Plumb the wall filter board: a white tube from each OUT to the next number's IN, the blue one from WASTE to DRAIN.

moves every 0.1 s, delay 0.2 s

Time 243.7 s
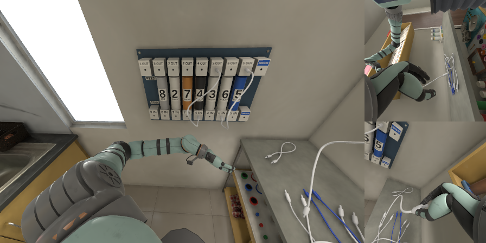C537 R624523288495600503556500583004t513525605i514546605m506538552e620516203 L550620325582556506463545581025t513480604i518441605m504442605e436598328 E540536

R498498488500503500500
R498498491500502500500
R498498494500502500500
R499498496
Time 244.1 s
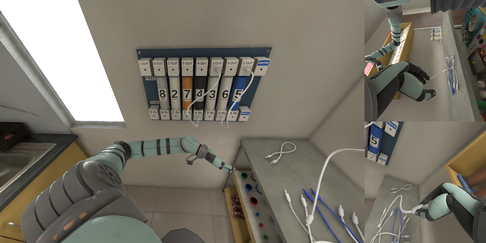C537 R623523282496600503561500579004t513525605i514546605m506538552e620515198 L550620325582556506463545581025t513480604i518441605m504442605e436598328 E540536

hold
hold
hold
hold
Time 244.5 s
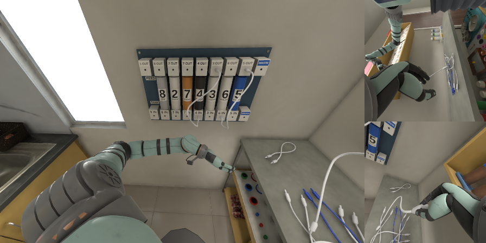C537 R623523280496600503563500578004t513525605i514546605m506538552e619515196 L550620325582556506463545581025t513480604i518441605m504442605e436598328 E540536

hold
E498504
E489521
E477545
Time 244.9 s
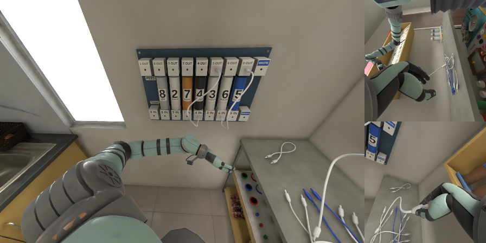C537 R623523280496600503563500578004t513525605i514546605m506538552e619515196 L550620325582556506463545581025t513480604i518441605m504442605e436598328 E540536

E469561
E472557
hold
hold
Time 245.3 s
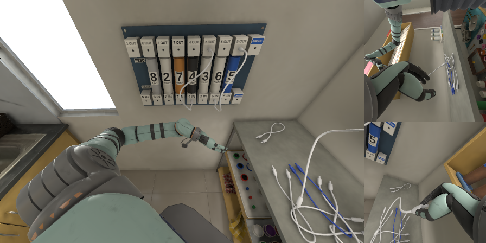C546 R618519291496600503556500583004t513525605i514546605m506538552e622512207 L542616330582556512457545578025t513480604i518441605m504442605e429594324 E536545

hold
hold
hold
hold
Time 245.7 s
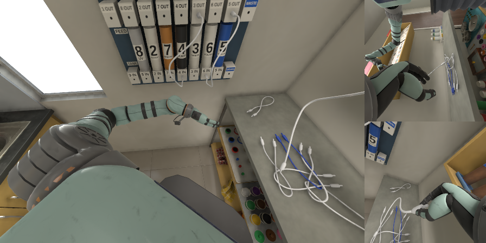C553 R615517300496600502551500586004t513525605i514546605m506538552e623509216 L536614334581556517453545575025t513480604i518441605m504442605e423592321 E532552

hold
hold
hold
hold
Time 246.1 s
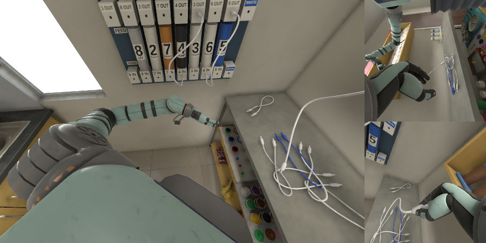C553 R615517300496600502551500586004t513525605i514546605m506538552e623509216 L536614334581556517453545575025t513480604i518441605m504442605e423592321 E532552

hold
hold
hold
hold
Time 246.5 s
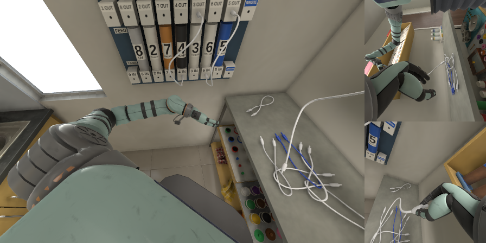C553 R615517300496600502551500586004t513525605i514546605m506538552e623509216 L536614334581556517453545575025t513480604i518441605m504442605e423592321 E532552

hold
hold
hold
hold
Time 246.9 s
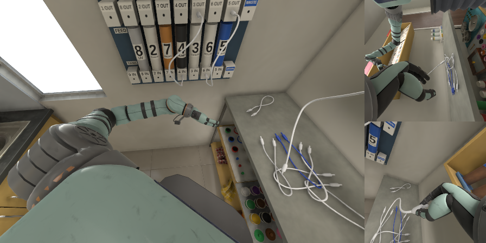C553 R615517300496600502551500586004t513525605i514546605m506538552e623509216 L536614334581556517453545575025t513480604i518441605m504442605e423592321 E532552

hold
hold
hold
hold
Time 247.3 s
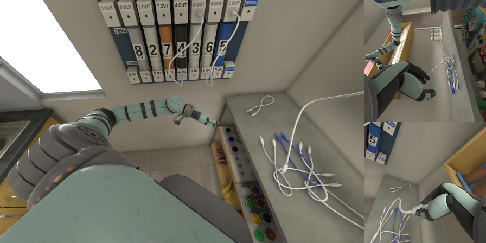C553 R615517300496600502551500586004t513525605i514546605m506538552e623509216 L536614334581556517453545575025t513480604i518441605m504442605e423592321 E532552

hold
hold
L519499486498502502500
L538499473497505504500
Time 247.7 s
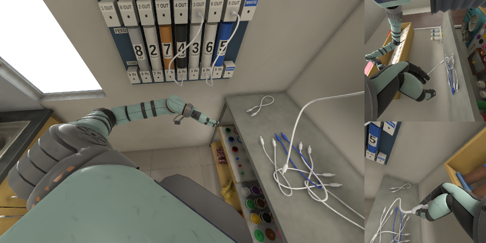C553 R615517300496600502551500586004t513525605i514546605m506538552e623509216 L536614334581556517453545575025t513480604i518441605m504442605e423592321 E532552

L544498470496505504500
L545498469496505504500
L545498469496506505500
L544498469496506505500
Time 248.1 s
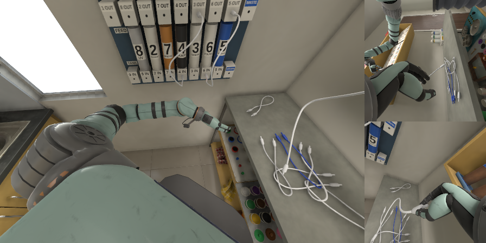C553 R615517300496600502551500586004t513525605i514546605m506538552e623509216 L550614325579560510455547576025t513480604i518441605m504442605e435592326 E532552

R498498498 L543498469496505504500
L543499469496505504500
L543499469496505504500
L544498469496505504500
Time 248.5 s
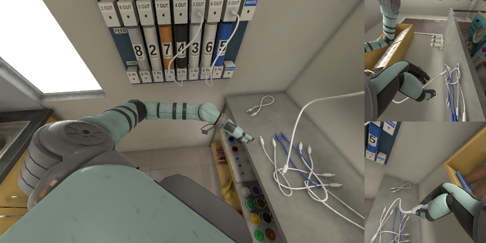C553 R614517300496600502551500586004t513525605i514546605m506538552e622509216 L572615309575567498458549577025t513480604i518441605m504442605e461590331 E532552

L545499470496505505500e554499484
L543503471497505504500e552500479
L535510479498503502500e541502477
L526517489e531506476
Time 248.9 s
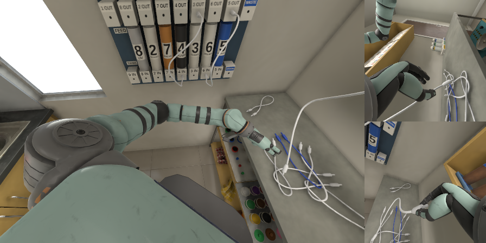C553 R614517300496600502551500586004t513525605i514546605m506538552e622509216 L589615298570571489461551577025t513480604i518441605m504442605e479589327 E532552

L519518495e524506478
L515517496e520505480
L510511497e515503485
L505505498
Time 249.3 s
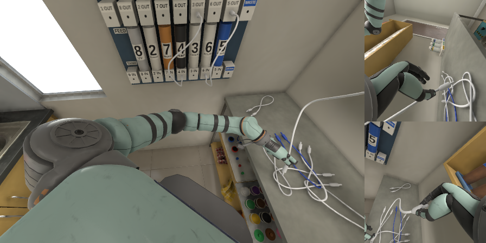C553 R614517300495600503551500586004t513525605i514546605m506538552e622509216 L602622292568572485462551577025t513480604i518441605m504442605e493591317 E532552

L502502499
Rt505528488
hold
hold
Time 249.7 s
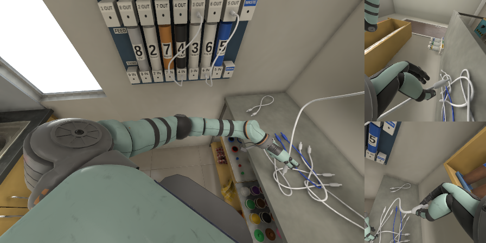C553 R614517300495600503551500586004t513525605i514546605m506538552e622509216 L606626291568572486462551577025t513480604i518441605m504442605e498592313 E532552

hold
hold
L497498501
L497498502
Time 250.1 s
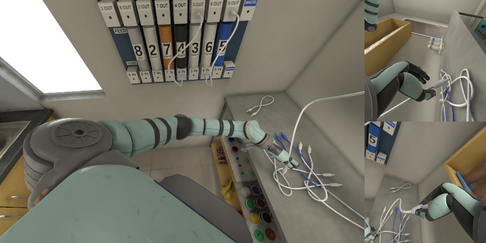C553 R614517300495600503551500586004t514525605i514546605m506538552e622509216 L606626291568572486462551577025t513480604i518441605m504442605e498592313 E532552

hold
hold
hold
hold
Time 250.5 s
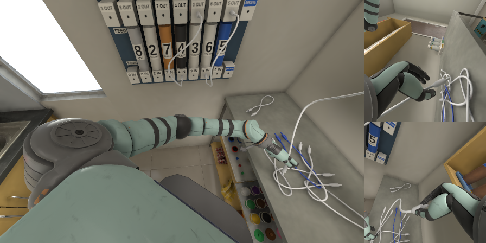C553 R614517300495600503551500586004t515525605i514546605m506538552e622509216 L606626291568572486462551577025t513480604i518441605m504442605e497592313 E532552

hold
hold
hold
L501501498500501501500
L504504497499501502500
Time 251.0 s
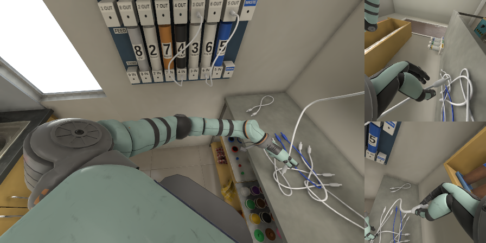C553 R614517300495600503551500586004t515525605i514546605m506538552e622509216 L606626291568572486462551577025t513480604i518441605m504442605e497592313 E532552

L506504496499501502500
L506503496
L503501498500501501500
Rt501528488
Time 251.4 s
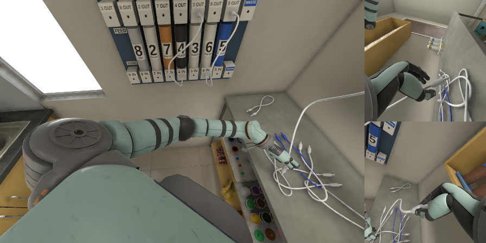C553 R614517300495600503551500586004t515525605i514546605m506538552e622509216 L608628290566573484462551577025t513480604i518441605m504442605e501591310 E532552

hold
Lt500496500i500503500m500503500
Lt500494500i500505500m500505500
Li500505500m500505500
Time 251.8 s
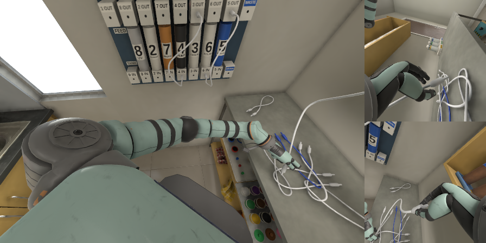C553 R614517300495600503551500586004t514525605i514546605m506538552e622509216 L609629290565574484462551577025t513480604i518441605m504442605e503590309 E532552

Lt500495500i500506500m500505500
Lt500496500i500506500m500505500
Lt500496500i500506500m500505500
Lt500496500i500506500m500505500
